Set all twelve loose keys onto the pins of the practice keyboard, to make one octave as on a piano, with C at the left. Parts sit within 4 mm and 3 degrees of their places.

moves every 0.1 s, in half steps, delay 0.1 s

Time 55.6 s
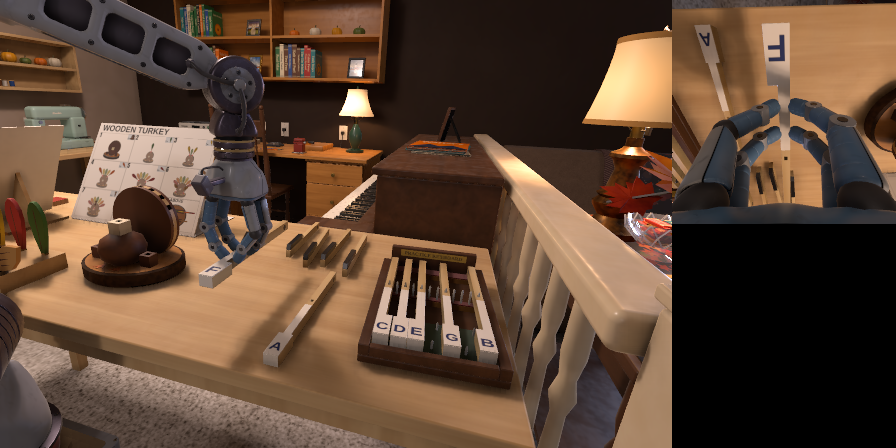C518 R462561389499600500404499529007t518489646i518512646m482513646r482489647e378474347

R618500481
R616502482501498497500
R616502482501498497500
R616500482501496497500
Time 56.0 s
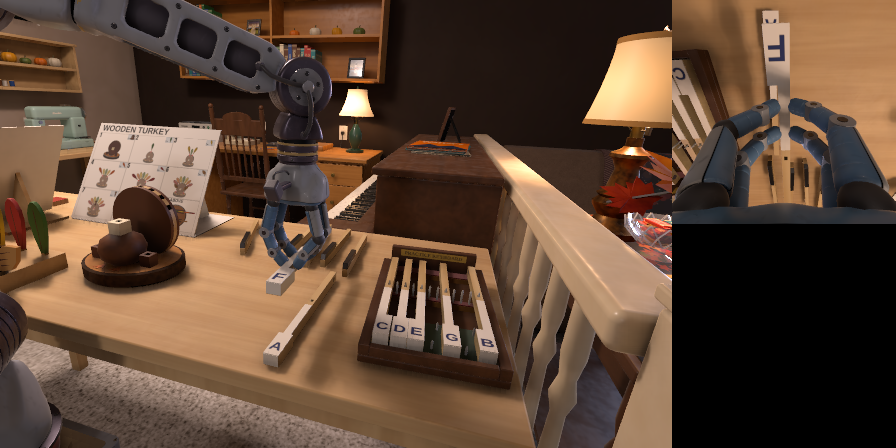C518 R486561385499600500404499528007t518489646i518512646m482513646r482489647e397476354

R616500482
R616500482499498498500
R616500482500498500500
R616502482
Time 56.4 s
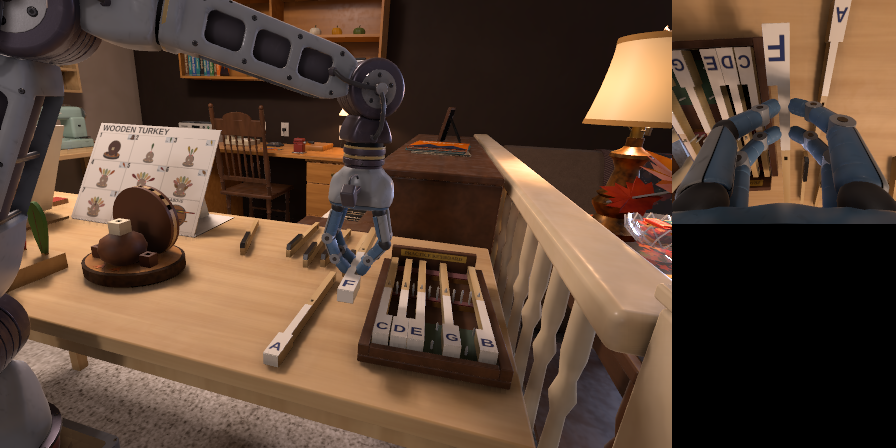C518 R510561381500600500403500526007t518489646i518512646m482513646r482489647e417482357

R613506481501498497500
R605512484
R579522486
R550528493500498500500
